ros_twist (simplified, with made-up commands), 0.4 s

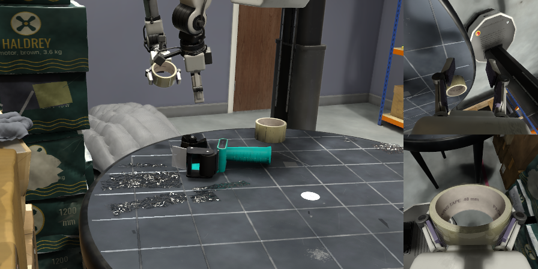R 435 14 802, 9 84 -54, 99 -11 0, 87. L 446 365 849, -24 -26 -94, -24 -92 32, 56. Camera 895 1526 1149, -35 -88 -32, -93 36 3

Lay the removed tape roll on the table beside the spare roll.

right_twist: {linear: {x: 0.000, y: 0.000, z: 0.000}, angular: {x: 0.00, y: 0.00, z: 0.00}}
right_gripper: {position: 0.079}
left_twist: {linear: {x: -0.002, y: -0.229, z: 0.030}, angular: {x: -0.12, y: 0.16, z: 0.05}}
left_gripper: {position: 0.056}
